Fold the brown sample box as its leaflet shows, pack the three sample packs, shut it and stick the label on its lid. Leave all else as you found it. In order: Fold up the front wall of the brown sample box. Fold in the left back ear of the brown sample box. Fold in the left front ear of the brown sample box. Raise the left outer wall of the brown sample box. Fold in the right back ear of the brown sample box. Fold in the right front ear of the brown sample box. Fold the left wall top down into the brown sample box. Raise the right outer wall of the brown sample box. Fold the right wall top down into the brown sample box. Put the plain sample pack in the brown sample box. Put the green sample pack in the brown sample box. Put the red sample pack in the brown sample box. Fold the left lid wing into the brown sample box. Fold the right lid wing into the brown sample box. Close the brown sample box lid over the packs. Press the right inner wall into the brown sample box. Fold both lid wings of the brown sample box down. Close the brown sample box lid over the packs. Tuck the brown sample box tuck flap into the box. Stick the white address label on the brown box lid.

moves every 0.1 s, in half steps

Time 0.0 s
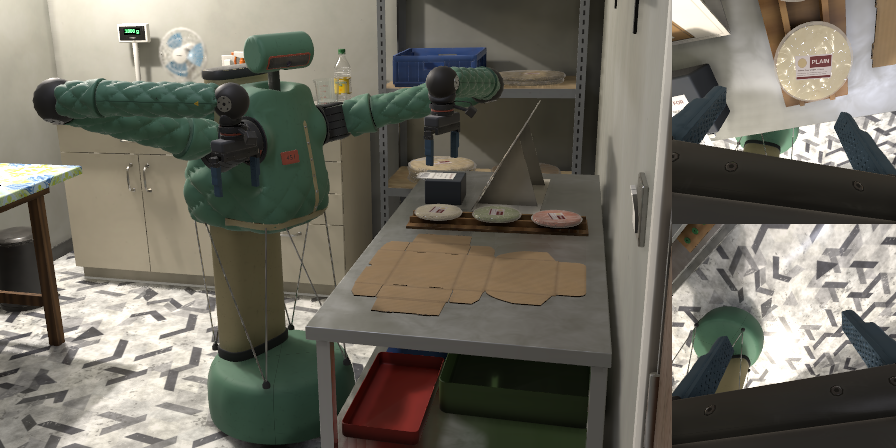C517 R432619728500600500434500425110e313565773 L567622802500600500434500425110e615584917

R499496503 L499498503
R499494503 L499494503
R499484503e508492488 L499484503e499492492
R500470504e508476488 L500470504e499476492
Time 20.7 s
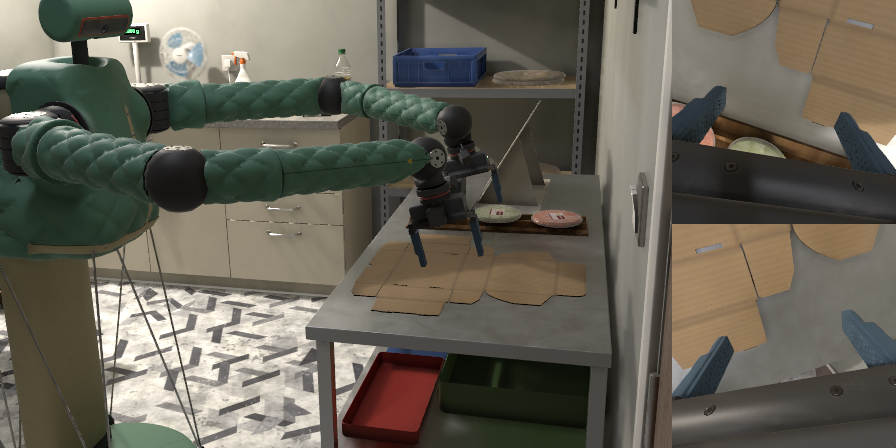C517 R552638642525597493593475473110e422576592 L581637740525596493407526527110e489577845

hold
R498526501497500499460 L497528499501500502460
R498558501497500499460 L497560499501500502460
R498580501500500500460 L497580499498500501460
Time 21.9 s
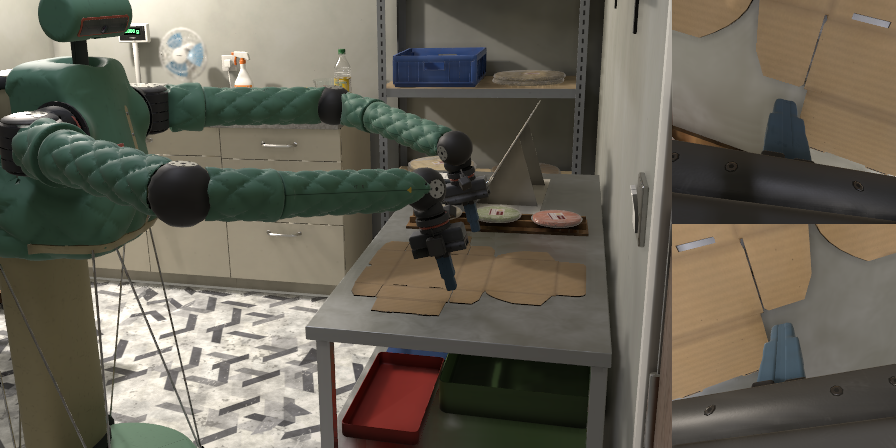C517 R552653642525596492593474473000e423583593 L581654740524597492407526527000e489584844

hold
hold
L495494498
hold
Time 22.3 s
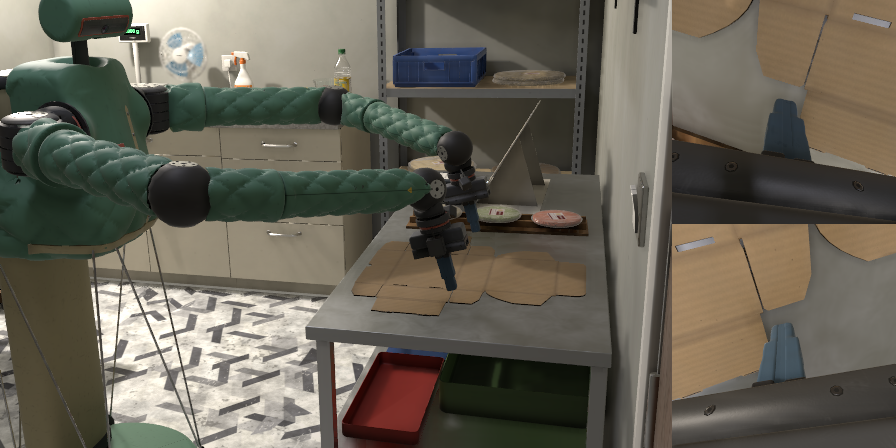C517 R552653642525596492593474473000e423583593 L581654740524597492407526527000e489584844

hold
hold
R497518499 L499518498
R498538501503500501500 L499536498502498499500
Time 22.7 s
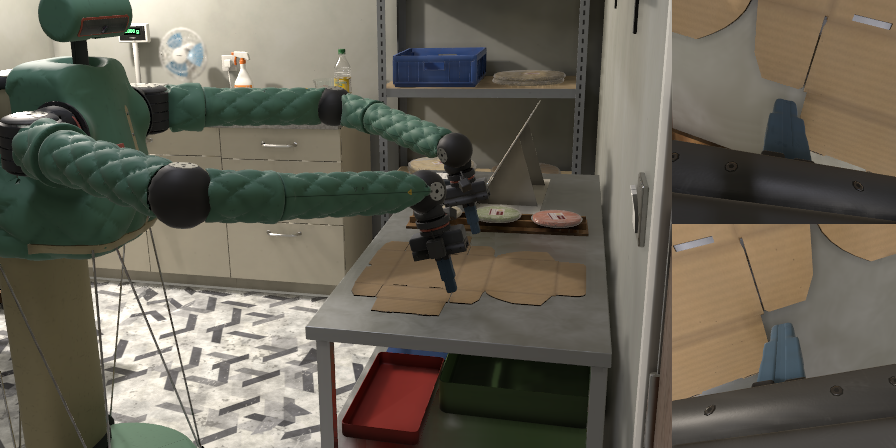C517 R552656642525597492593474473000e423584593 L581656739524597492407526527000e489585844

R498540501 L500538500
R497524499 L500520500
R496514500 L496514500
R496510500 L493510499
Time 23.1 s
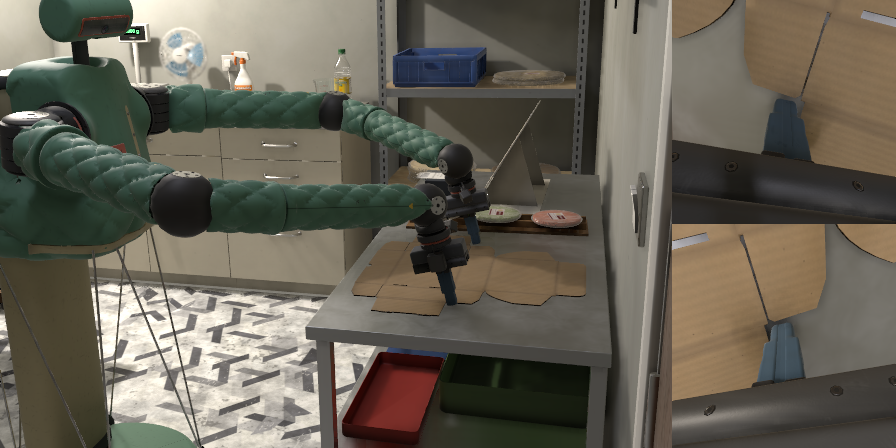C517 R552662642525597493593475473000e423588594 L581662739525597493407526527000e489588843

R490506502 L488506503
R482502503 L484500503
R474502500 L474500500
R465502495e492504492 L465500495e501504493
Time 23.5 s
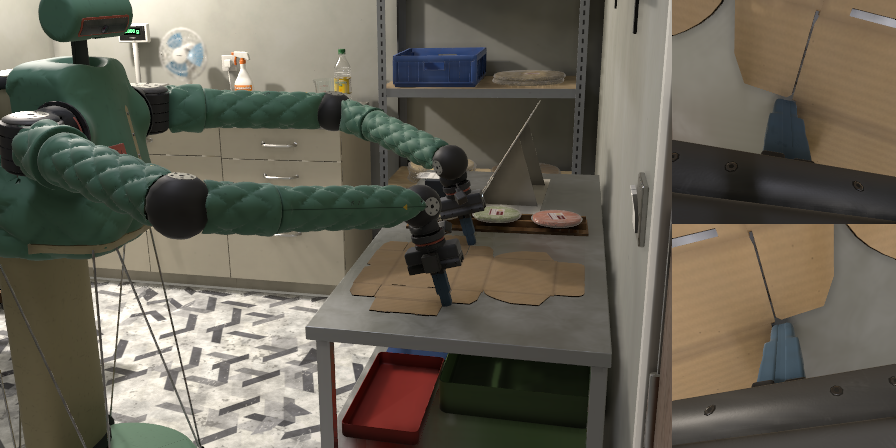C517 R549662642525596493593474473000e422588592 L577662740525596493407526526000e488588844

R450502489 L450500489
R436502484 L436500484
R429502480 L427500481
R427502481 L428500483
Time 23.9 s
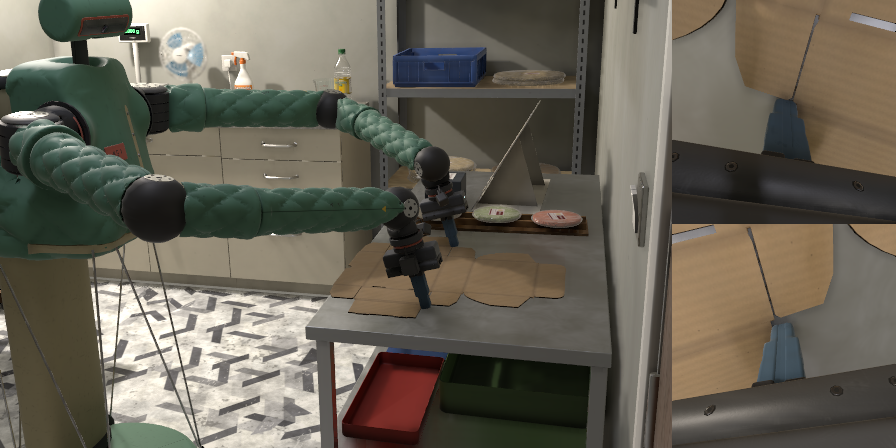C517 R536662639526596493593473473000e413587584 L565662737526596493407527527000e487588848

R428502483 L429500482e501506497
R430502484e467502475 L432500483e501506497
R430502484e462498473 L430500484e501504497
R432502483 L433500485
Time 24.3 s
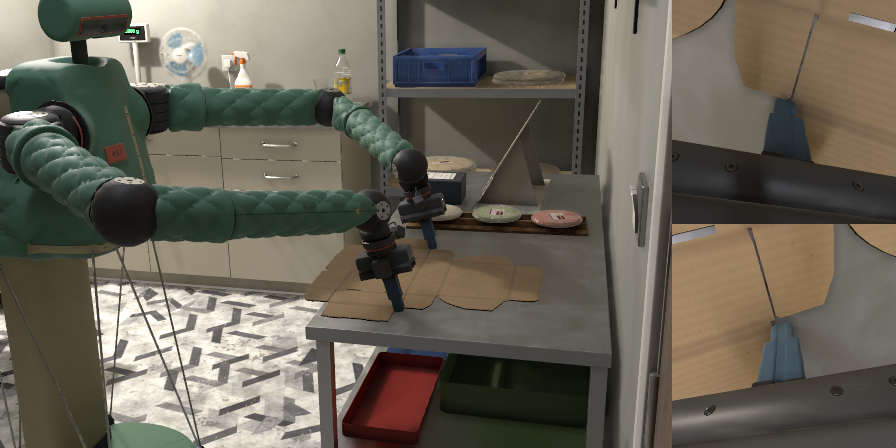C517 R522662636525596493593474473000e403586576 L551662734525596493407526526000e486587852

R442502486 L440500486
R456500488 L454500489
R477496492 L479494492
R498484494 L496482495
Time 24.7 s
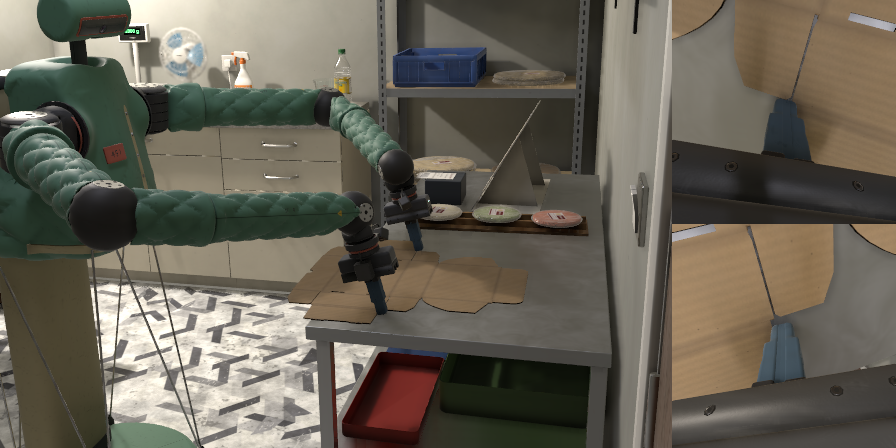C517 R515662634525597493593474473000e396586571 L544662732525597493407526527000e485587853

R504442500500502500500 L492448497499500498500
R497404503500504500540e508466503 L473420498498500494530
R479400507503514501540e502458499 L440432493496500484500
R461422510503528503540e499472498 L411466486492500475500e492496521
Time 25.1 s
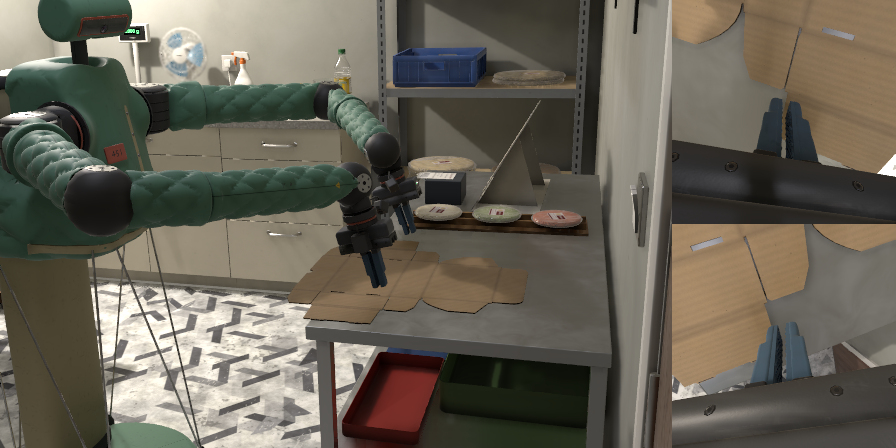C517 R513646635524597492591475466017e395579570 L536650730532594491409534526017e484582856

R453452511506536504540e497490497 L398494480491500469500
R455468511506538504540 L398496476491500469500
R455480511506538504540 L397504477492500471500
R453476513506540504523 L397500477491500469500
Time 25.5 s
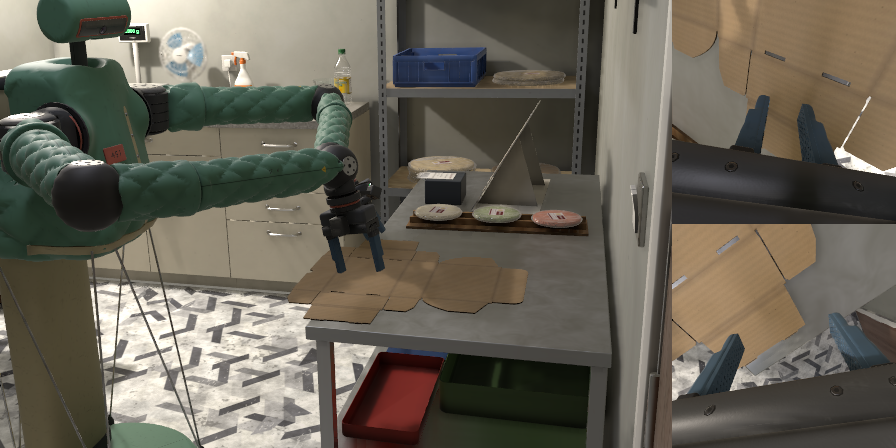C517 R503639637519598491578479441090e391576568 L514650726553584485420555523030e483585859

R449476513506538504500 L396498479491500469500e507528482
R449476513506538504500 L396496479491500469500e511532469
R451476512506538504500 L397500477490500467500e515540459
R452478514506538504500 L400504475490500465500e517548443
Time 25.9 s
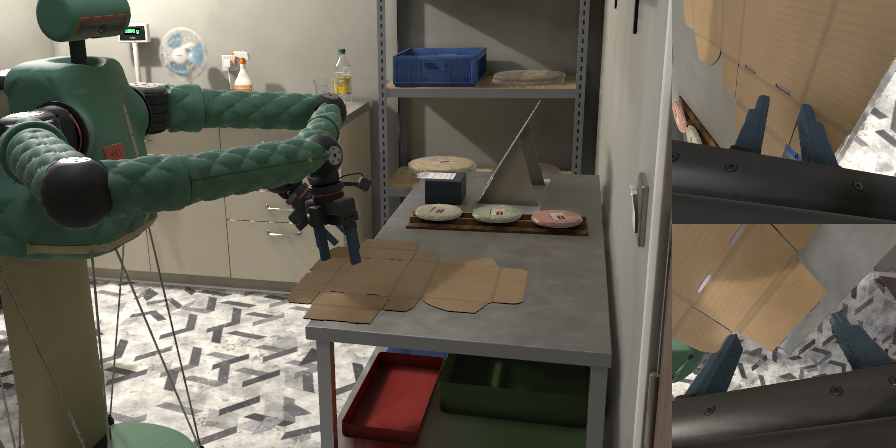C517 R493635640514599490559484421090e387574566 L493650721571568480435574518030e485591853

R452478514506540504500 L411508470491500463500e520552430
R451476512507540506500 L424510469491500463500e517556423
R452476514509538505500 L438514468489500463500e515554422
R450476515508538503500 L448518465489500463500
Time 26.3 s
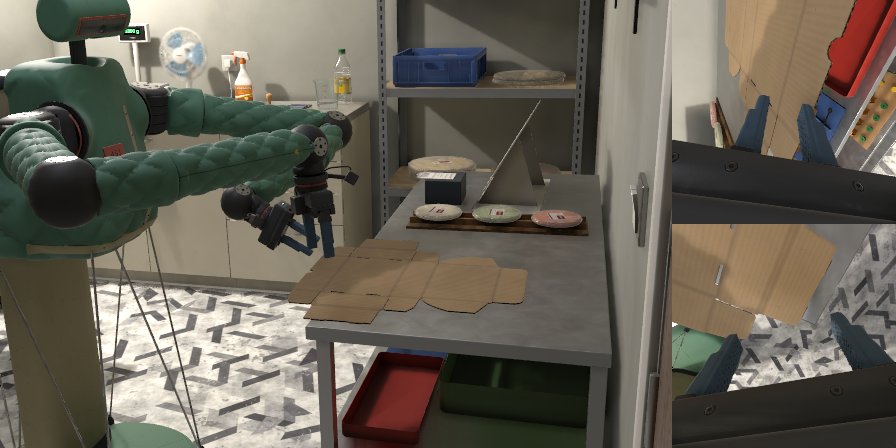C517 R483630642509599492534490406090e383573564 L478653714586545475457589512030e488603838

R450478515506538504500 L462518466489500463500
R450476515506538504500 L465520465491500463500
R453474518506538504500 L468522466491500463500e504540418
R451474517506538504500 L470524465489500463500e494556429
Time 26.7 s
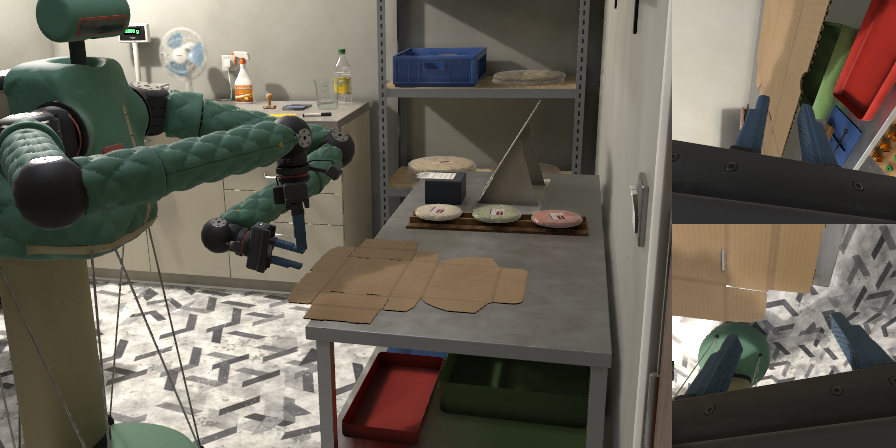C517 R473626645505600495507495400090e379573562 L471657706594518473482598505030e490612820

R452476516506538504500 L485526465490500465500e483570455
R451476517506540504500 L496530469492500471500e477574473
R451476519507540506500 L499520483495500483500e484546487
R457478516506536504500 Le496514500
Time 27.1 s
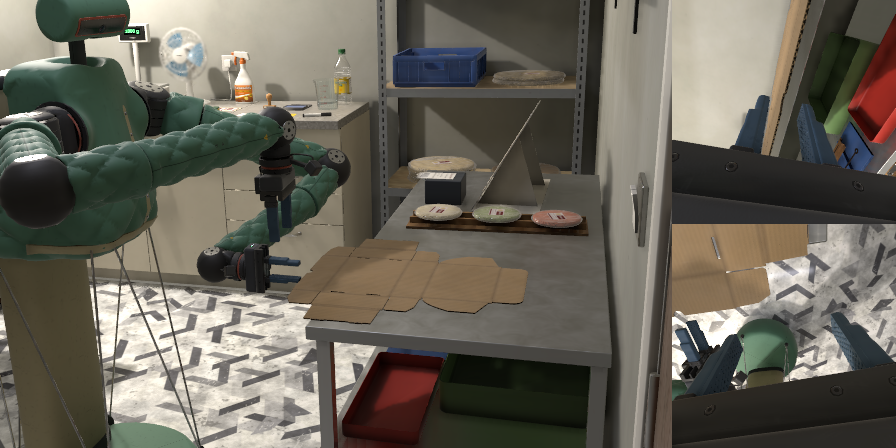C517 R463622648501600499478499402090e374571560 L470663701596501472499600500030e486625813

R472484510503522503500 L500496500499500498500
hold
hold
hold
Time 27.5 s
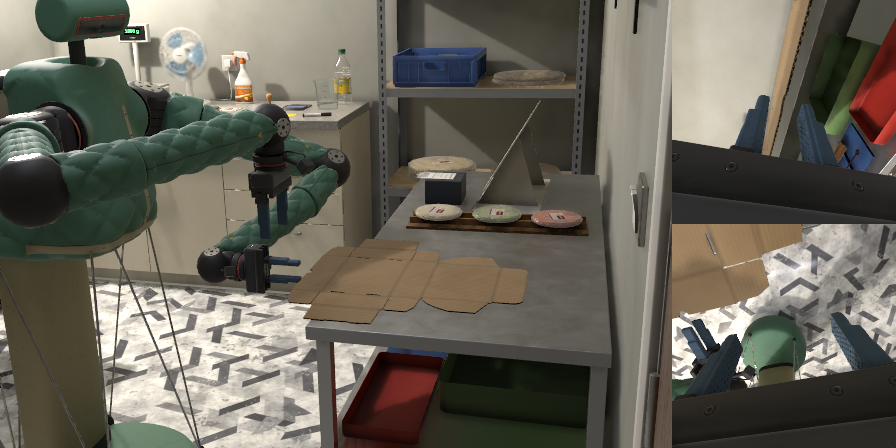C517 R461621648500600500472500404090e372571559 L470662700596501472499600500030e486625813

L499498503
hold
R498496505 L498498505
R499496507 L499498507
hold
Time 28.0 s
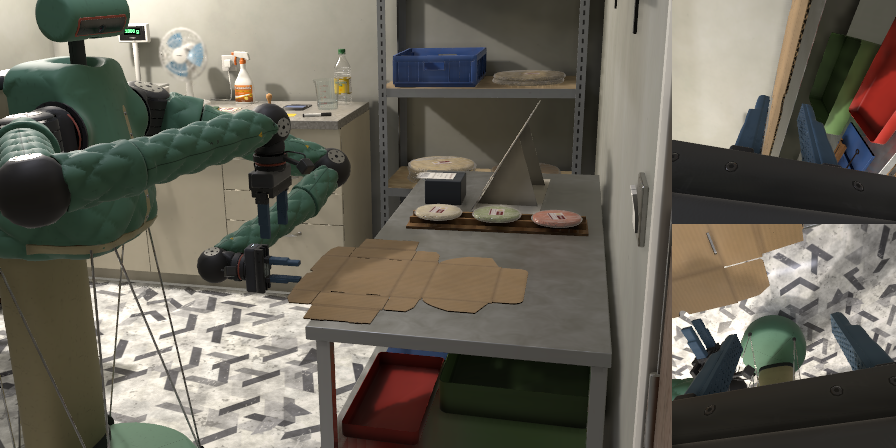C517 R461620649500600500472500404090e373571559 L470663701596501472499600500030e486625814

hold
hold
L534498492e484528535
L566498483e473550559
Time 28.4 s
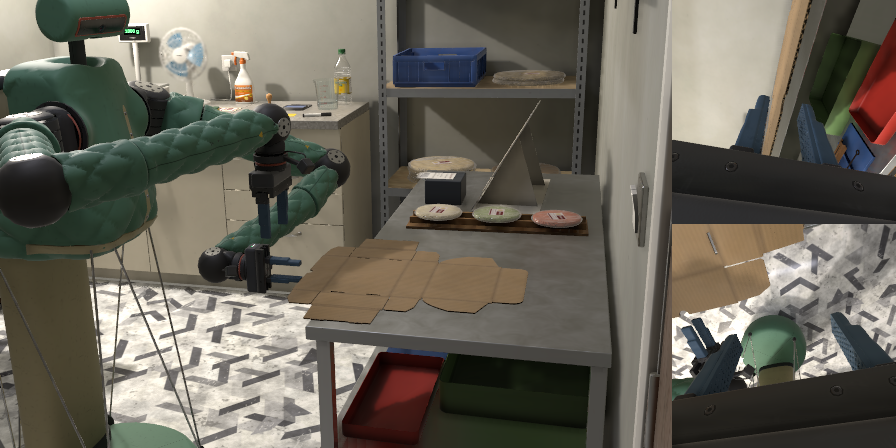C517 R461620649500600500472500404090e373571559 L472662700596501472499600500030e485627816

L584500482e479534548
L577498482e498498520
L561496485
L541496489
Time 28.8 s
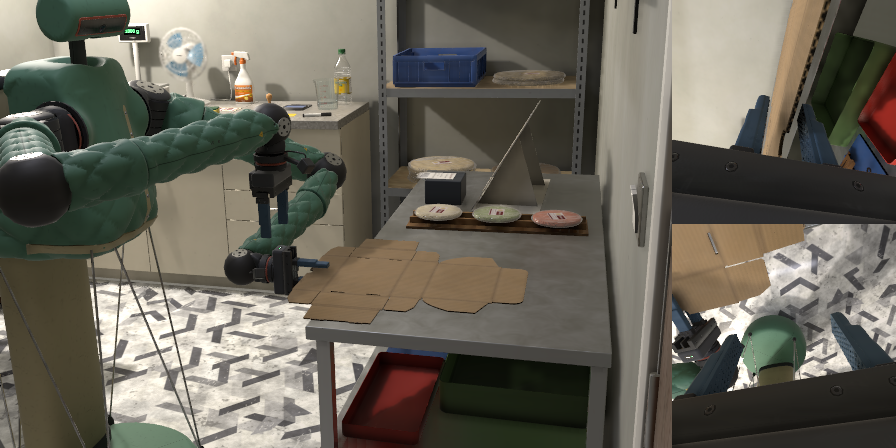C517 R461620649500600500472500404090e373571559 L488663696596501473499600500030e483630822

L530496494
L524496496
L517496499
hold
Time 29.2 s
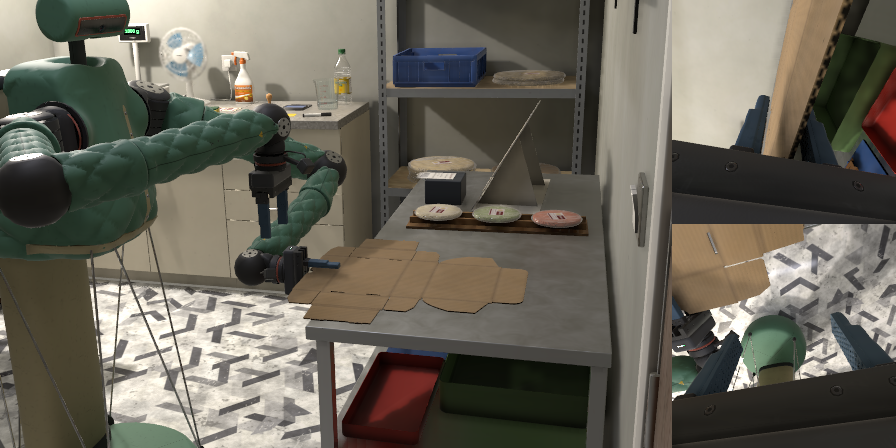C517 R461620649500600500472500404090e373571559 L493663695596501473499600500030e483629823

hold
L498498501500500500470
hold
hold
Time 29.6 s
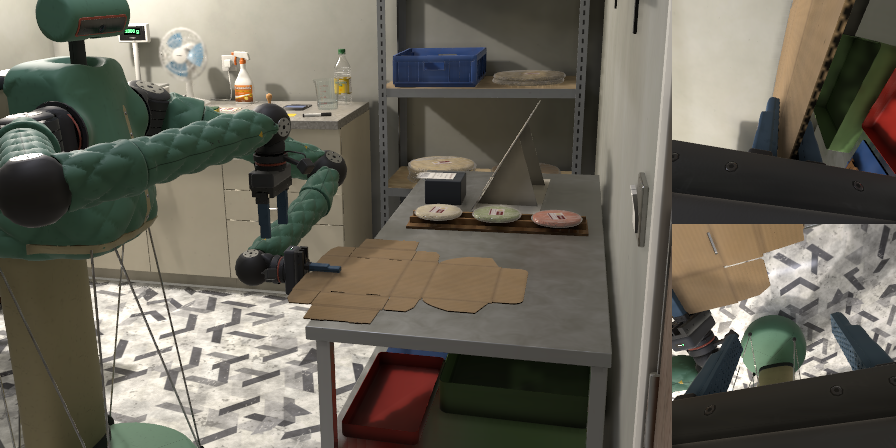C517 R461621649500600500472500404090e373571559 L494663694596501473499600500003e484629823

hold
L499494503501500502500
L501472502504500516500e508480503
L503448501508500529500e513462510
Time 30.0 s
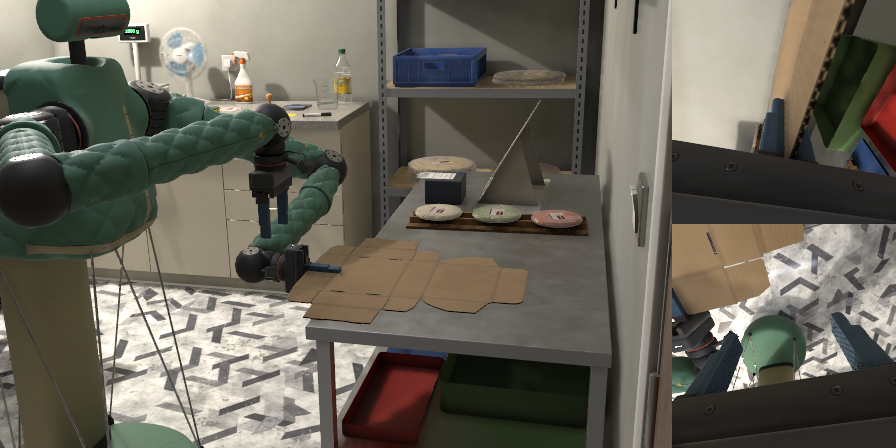C517 R461621649500600500472500404090e373571559 L494661694596505473495600501003e484627823

L504436500509500537500e514456512
L506436499510500539500e514456512
L510442498512500538500
L514448496510500539500
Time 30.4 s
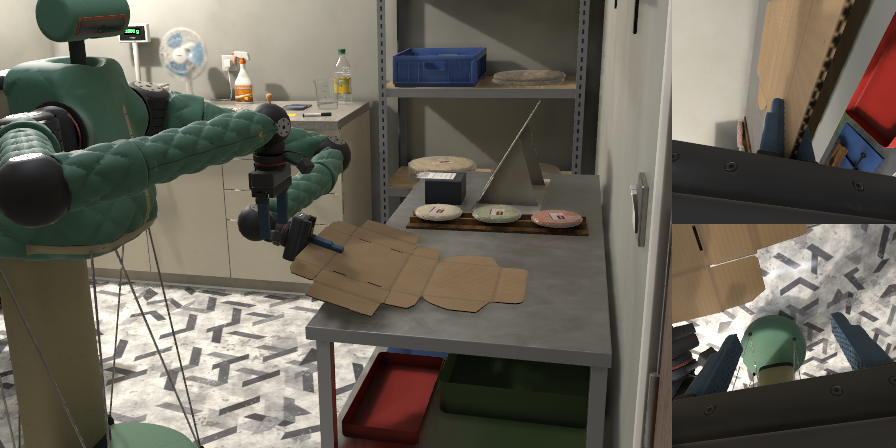C517 R461620649500600500472500404090e373571559 L496648694591533474469595509003e487618826

L518454497510500539500
L521456498510500539500
L524456496511500541500e512458497
L525460493511500541500
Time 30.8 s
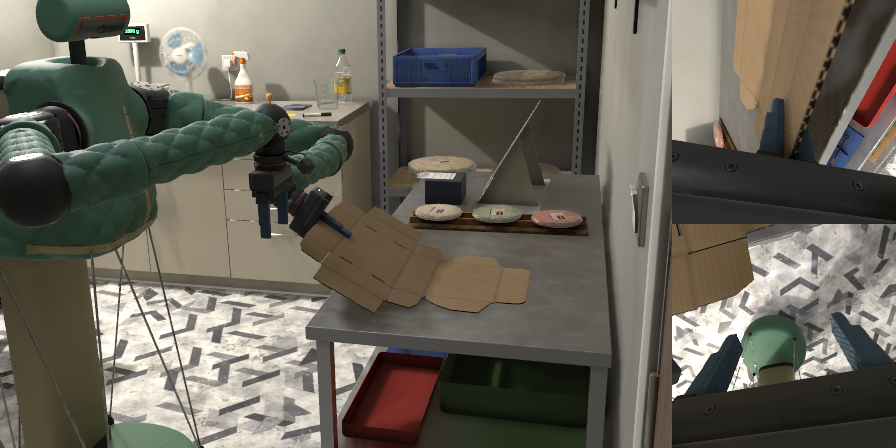C517 R461621649500600500472500404090e373571559 L500640693578558478444582516003e489610826

L529460492511500541500
L529464492511500541500
L532466493510500539500
L535468491511500541500
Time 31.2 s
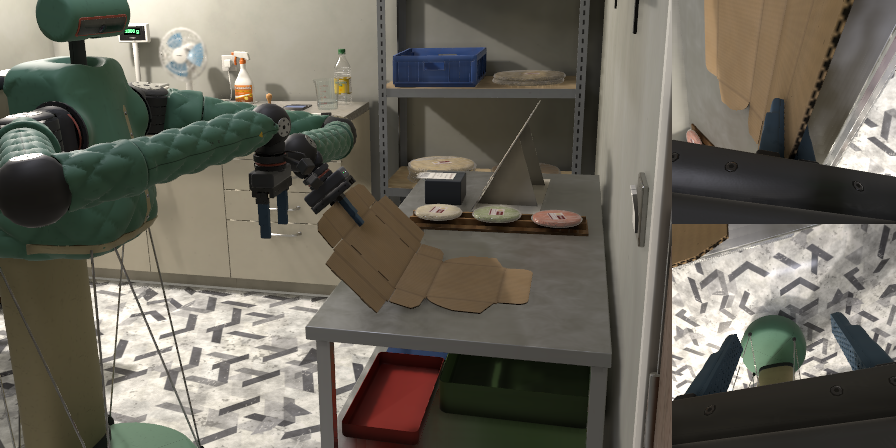C517 R461621649500600500472500404090e373571559 L506633691562577483426564521003e491603823

L540474492511500541500
L540478492511500541500
L539484490510500539500
L541486489510500539500
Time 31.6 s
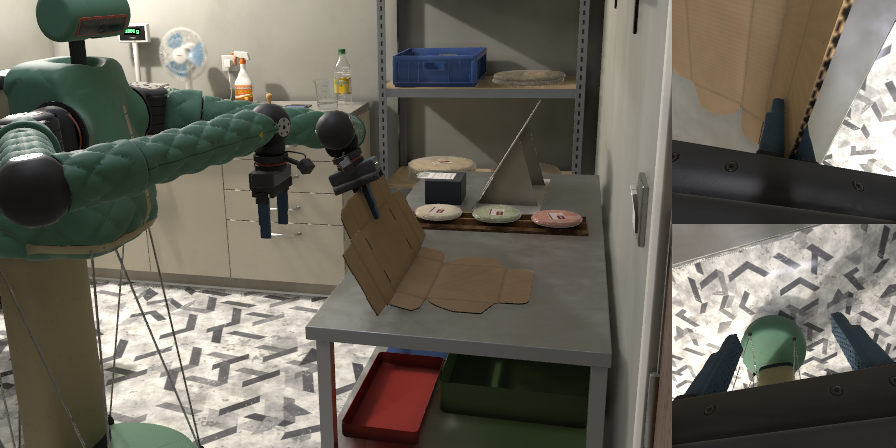C517 R461621649500600500472500404090e373571559 L516628688534593490410536526003e493599817

L544490490510500539500
L544494490510500539500
L544498490510500539500
L543502488510498539500e506474437
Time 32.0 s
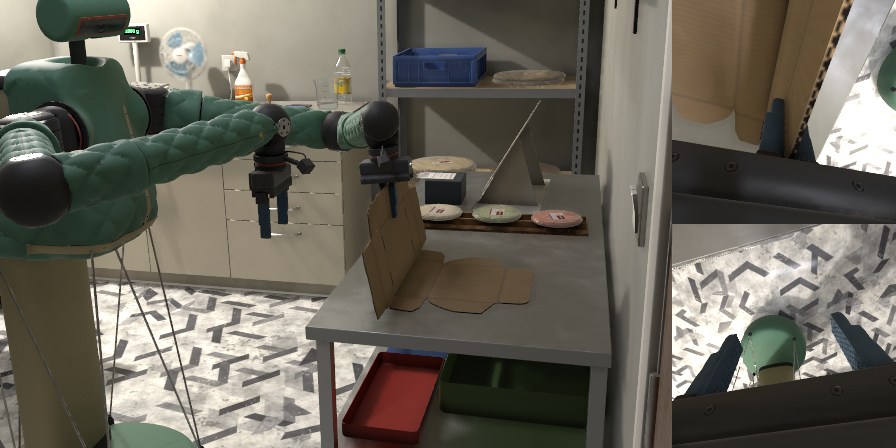C517 R461621649500600500472500404090e373571559 L525626685507600498404507528003e494598807

L545506487510498539500e506460432
L545506489510500539500e504458427
L542512491510500539500e500458419
L542518491510500539500e496462408
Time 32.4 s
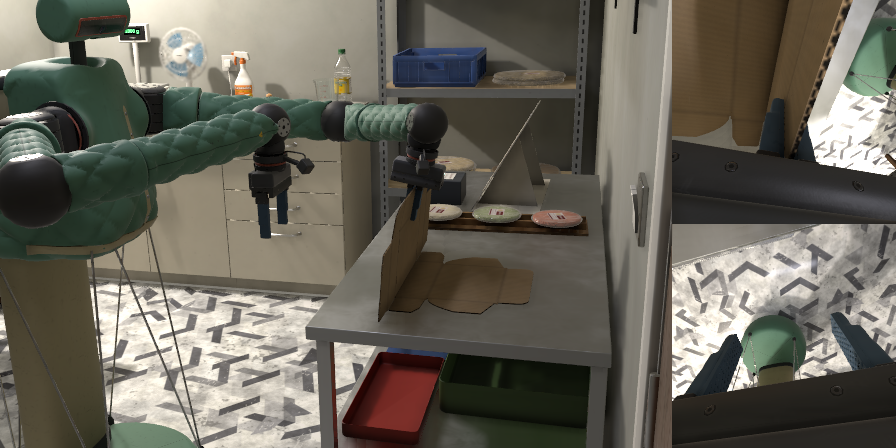C517 R461620649500600500472500404090e373571559 L535627682479598506406478527003e495587794

L544524490512498538500e491466391
L536526493510498533500e488470394
Re505502502 L505516502503498507500e493468464
L471502513495498478500e506478545
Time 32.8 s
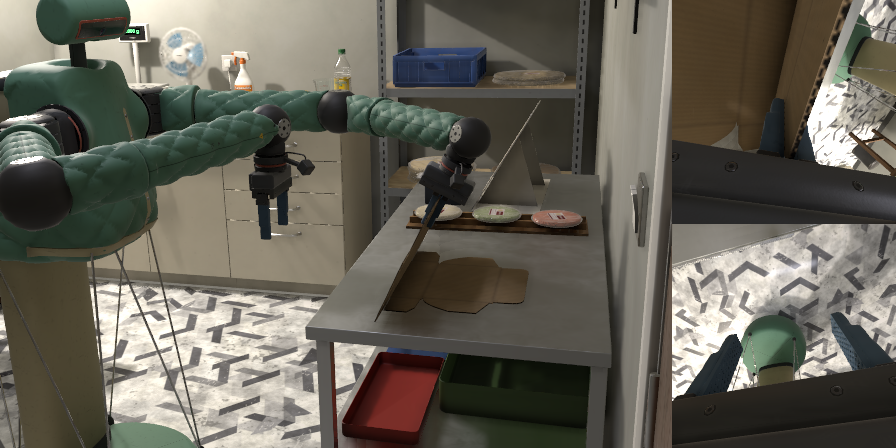C517 R461621648499600500472500404090e373571560 L542630680459591511413458525003e494578781

L453486522490500461500e509476583
L447488523489502459500e504482576
Re505506502 L447494518490502461500
L452498514491500463500e501506554
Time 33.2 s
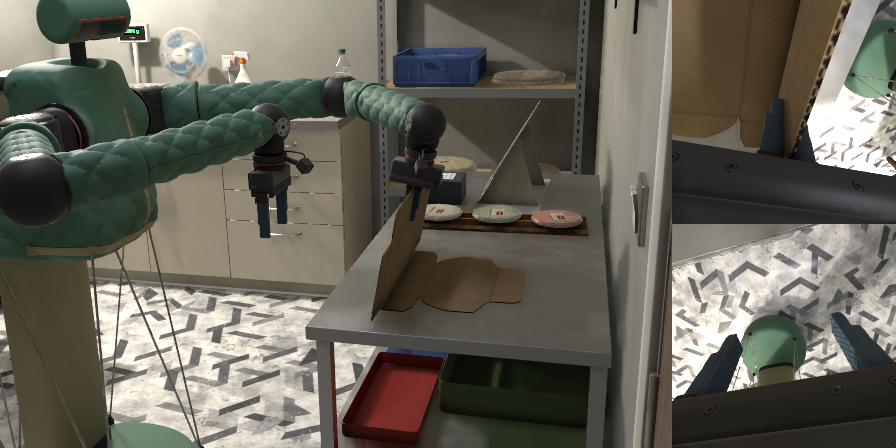C517 R460621649500600500472500404090e372571559 L532627683487599504405486527003e495571801

L452502514491500463500e500512552
L452506516491500463500e498506551
L451510519490500461500
L450514519490500461500
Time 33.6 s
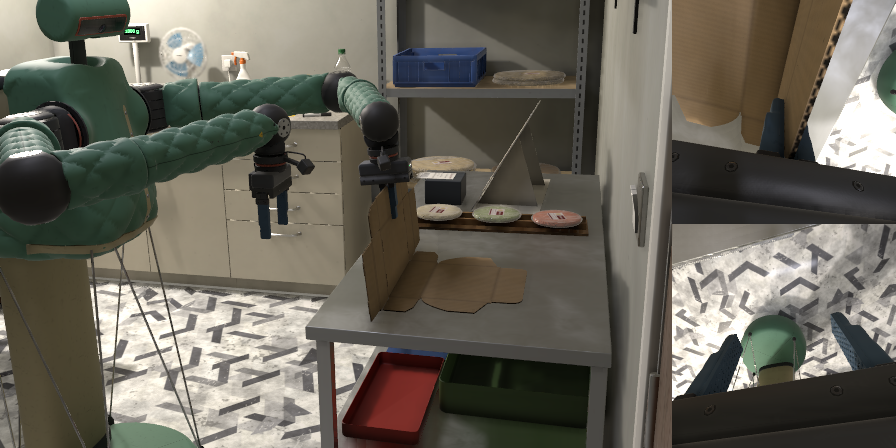C517 R461621649500600500472500404090e372570559 L522627686514599496405515527003e495570813

L453518518491502463500
L455520517491502463500
R501498502 L455524517490500461500
L456526514490500461500
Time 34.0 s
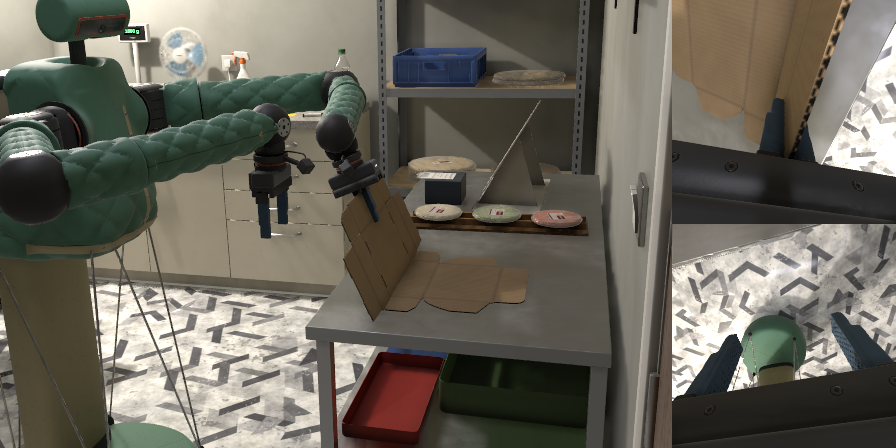C517 R461621649500600500472500404090e373570559 L513630689541590488413543525003e494570821

L456528514491500463500e500514504
L457530516491500463500
L461530515491500463500
L462532514490500461500
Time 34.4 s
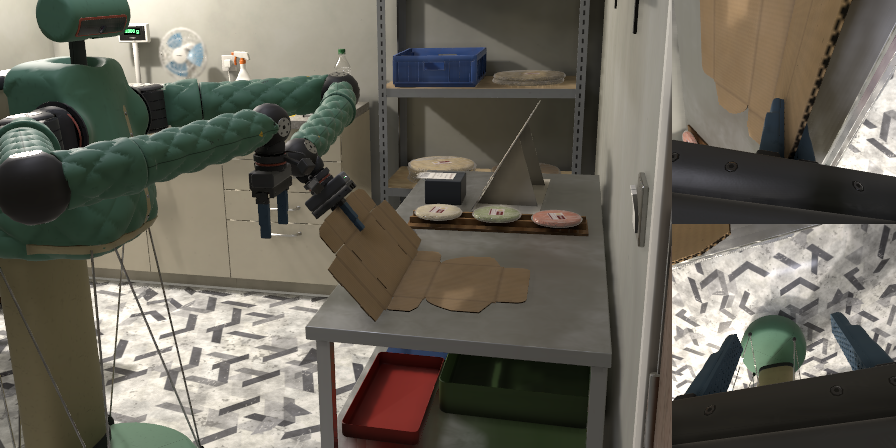C517 R461620649500600500472500404090e372570559 L505636691564574482428567520003e494574823

L464536513490502461500
R505500507500500500490 L468538511490502461500
R537508521502500504500 L472538510491500463500e502544475
R570518537503500507500 L473542509491500463500e502544469
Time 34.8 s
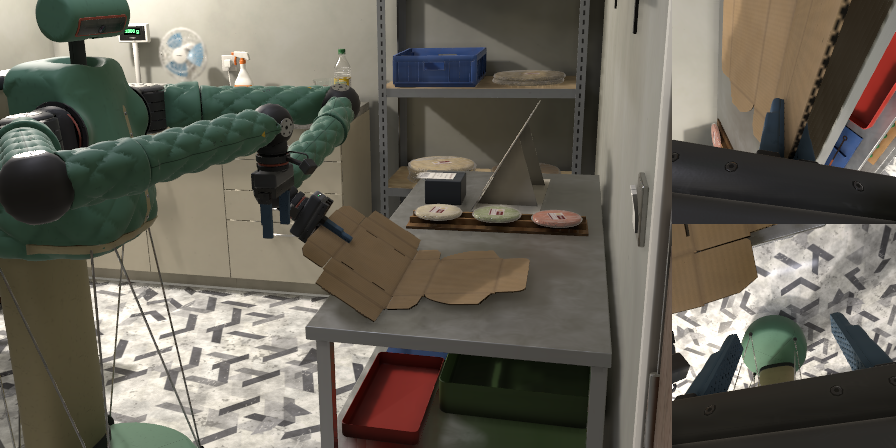C517 R464621650499600500472500404080e376570561 L499644693582552477450586514003e494582820

R591524546502500510500 L477544508491500463500e501550467
R591524546502500510500 L482544508489500463500e499554468
R588524547502500510500 L483546505489500463500e498556466
R587522546504500509500 L484544504490502461500e497552462
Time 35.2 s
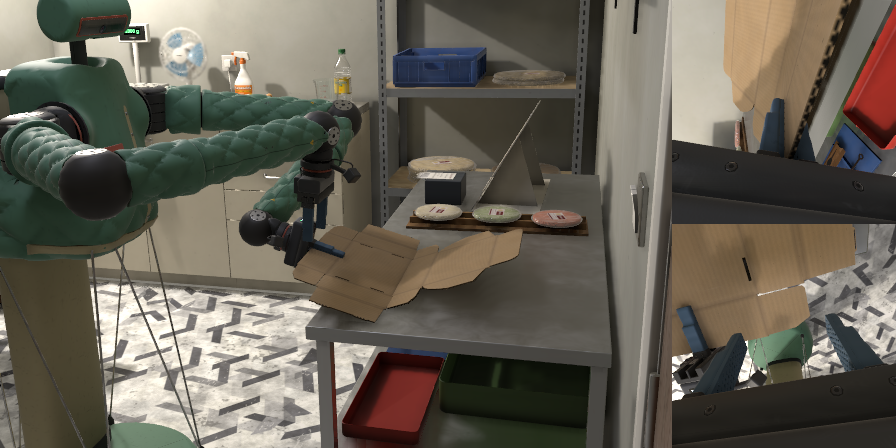C517 R483627659491600502472500404080e396572571 L495654694593525474475597507003e494592813

R589522547504500509500 L486546504490502461500e493564468
R589524547502500510500 L493542503490500465527e486586487
R587532550501500508500 L495528504493500479500e487566501
R579540553503500507500
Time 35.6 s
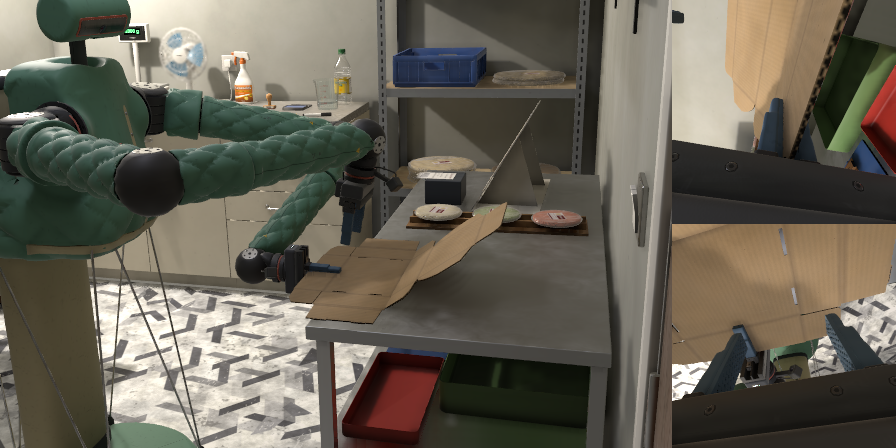C517 R502633669483598505472500404080e415575585 L494663694596501472499600500015e492606810

R559554553503500507500 L496496502499500498500
R539572555504500509500 L494496501
R517584551501500508500 L481496512e493526520
R504588550501500506500 L467492525e486544539
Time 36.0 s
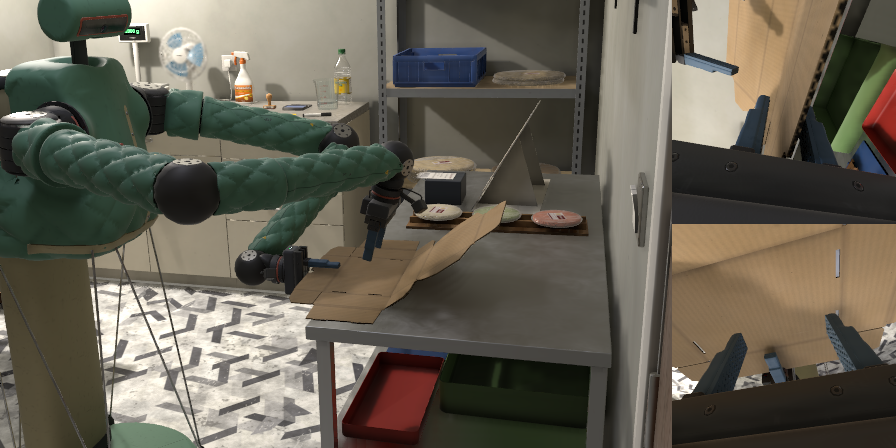C517 R512647680476597507472500404080e426584597 L493662695596500472500600500030e492608811

R498576542502500504500 L459492532e480558550
R497554528 L459490532e479554548
R497542514501500502500 L457494531e477556547
R498532505 L460492528e477550542
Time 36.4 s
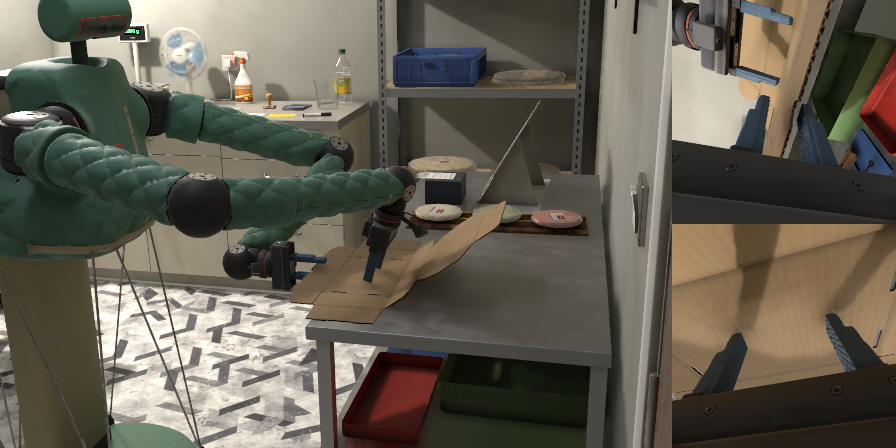C517 R512660686474596508472500404080e430591602 L485662701596501472499600500030e488619821

R498520501 L473494518e484534529
Le494514511
hold
hold
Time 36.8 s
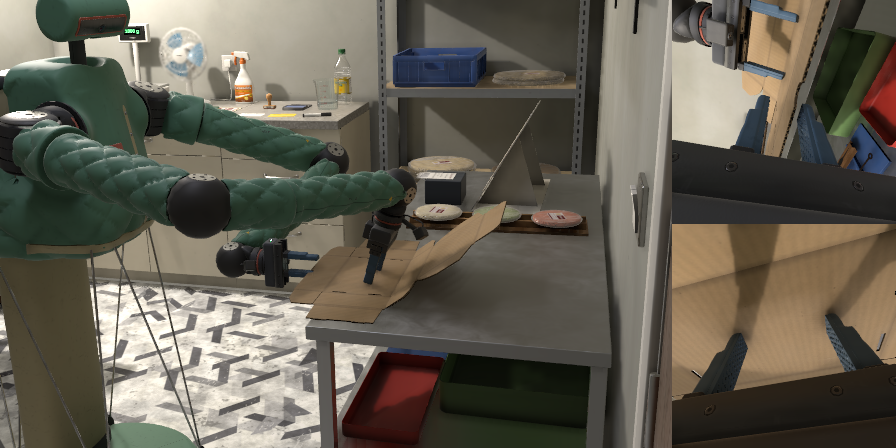C517 R512662686473596508472500404080e430592602 L481661704596500472500600500030e486623824

hold
hold
L499496498
hold
L499498498
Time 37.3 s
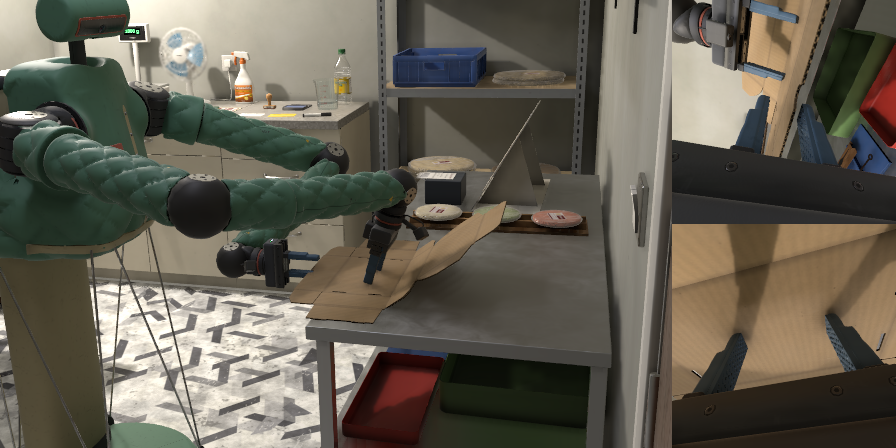C517 R512662686473596508472500404080e430592602 L481661704596500472500600500030e486623824

hold
hold
hold
L506480498505500511500
L512462497507498521500
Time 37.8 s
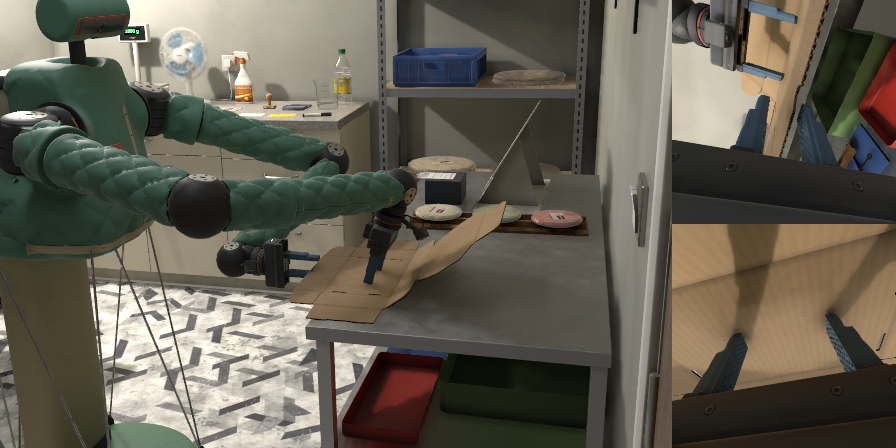C517 R512662686473596508472500404080e430592602 L481661704596501472499600500030e486622824

L512460497507498527500
L512468497507500527500e505472517
L516468496507500527500e507468517
L519470494507500525500
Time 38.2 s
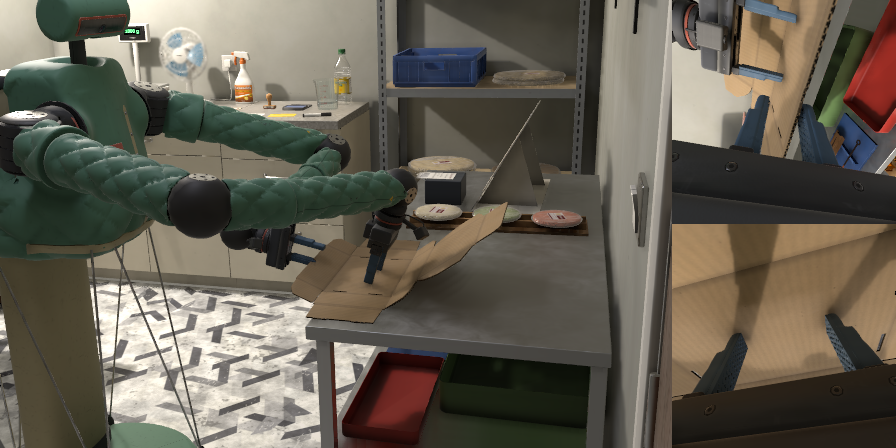C517 R512661686473596508472500404080e430592602 L484653703593525474476597507031e487617828

L523472492507500525500
L525476493506500524500
L527478493504500516500
R496516500500500500500 L527482493
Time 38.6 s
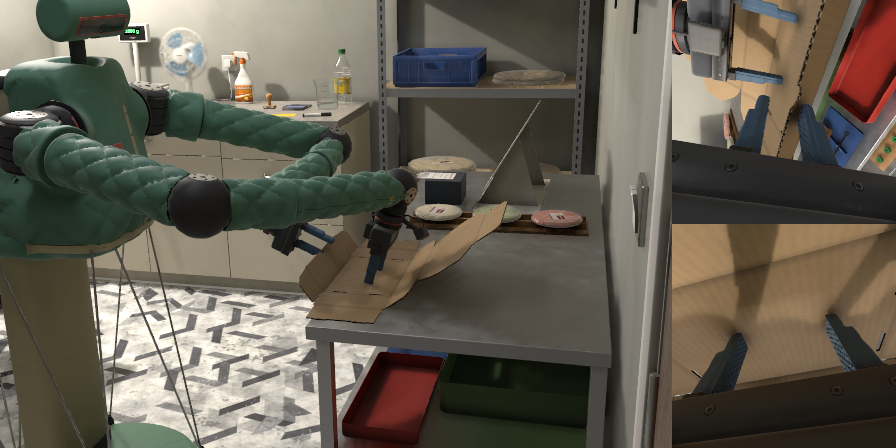C517 R512662686474596508472500404080e430592602 L489649702588541475460591511031e488612830

L529486492
L529490492e504484500
L531494491e504486498
L533498490
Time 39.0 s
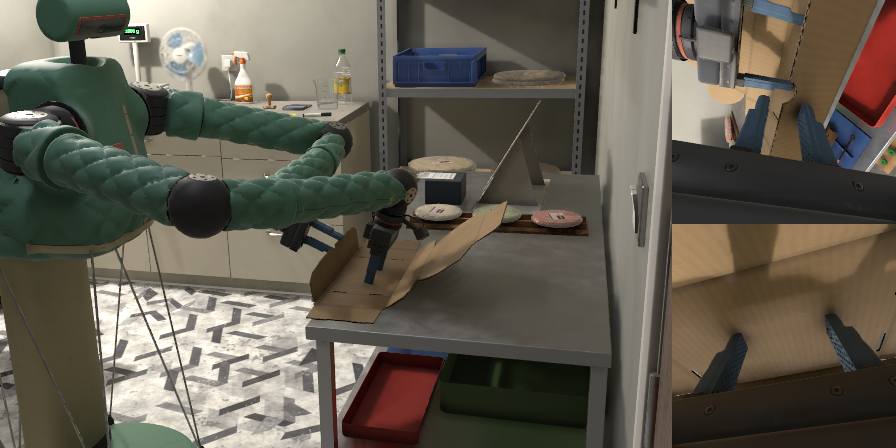C517 R512662686474596508472500404080e430592602 L494647700587541475460591511030e489609831

L533498490
L535496490
L534498492
L531504491
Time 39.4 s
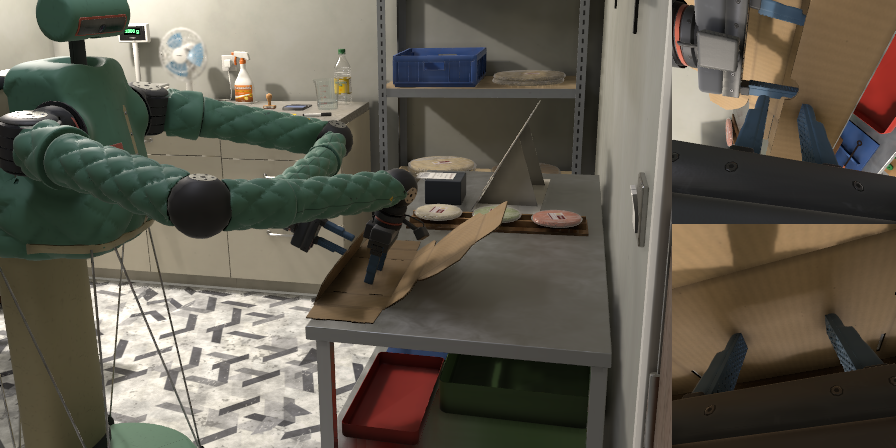C517 R512662686474596508472500404080e430592602 L501647698587542475460591511031e489609831

L527512493
L524516494
L514512496
L504504500
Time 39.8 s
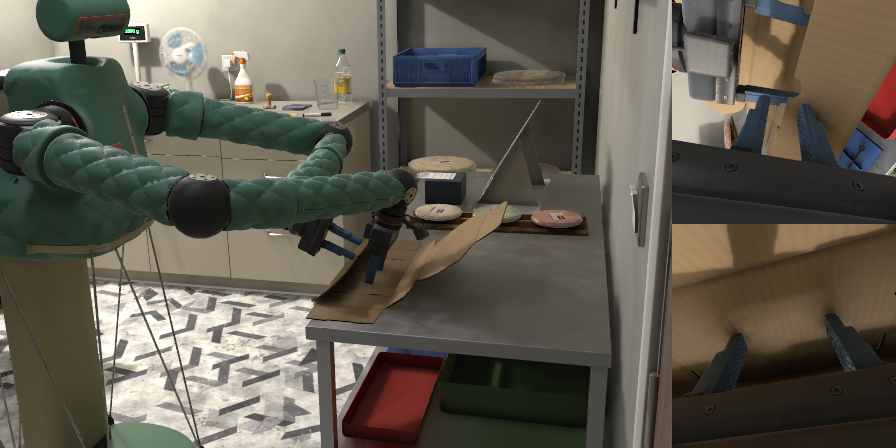C517 R512662686474596508471500404080e430592602 L504649697587542475460591511030e488609831

L481494506e502498499
L452486514e501498497
L428492520e497512499
L420498527500500500470e494520501
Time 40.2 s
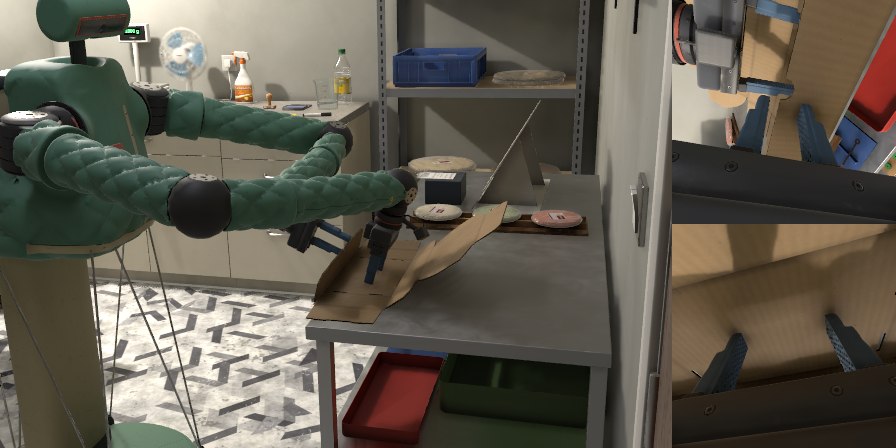C517 R512662686474596508471500404080e430592602 L496648700588541475461591511030e488609831

L421488544499498503500e493512518
L436468558497496508500e490502537
L474464550490490517500e489496546
L513472531486486528500
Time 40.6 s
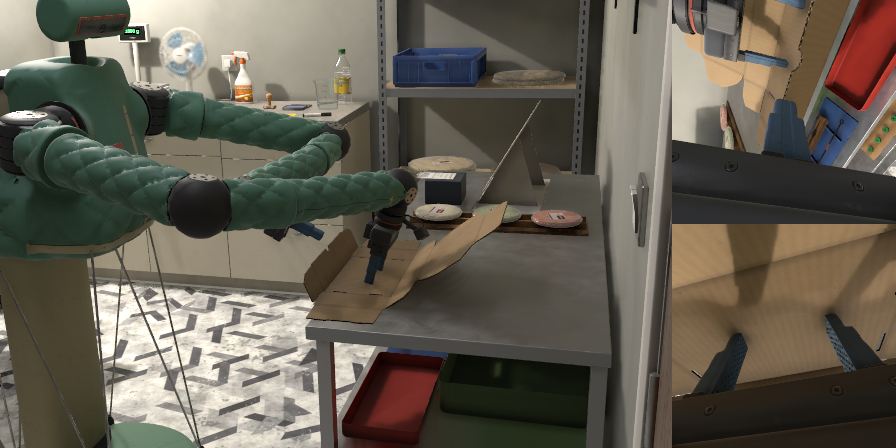C517 R512662686474596508471500404080e430592602 L484643709586546476454589507000e487610837

L534478518485484532500
L537480515485484532500
L537482515483484531500
L539482516481484532500
